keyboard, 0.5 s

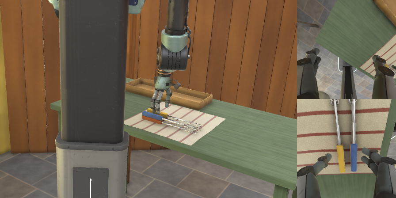R 93 590 1558, 0 100 0, -55 0 -84, 74, tips 0 -46 146, 12 45 147, -12 45 146. L -219 420 1742, 0 100 0, 100 0 3, 126, tips 0 75 145, 12 -74 147, -12 -74 147. Base. Camera 660, 2 34 94, 100 -6 0

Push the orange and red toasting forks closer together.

R> f41
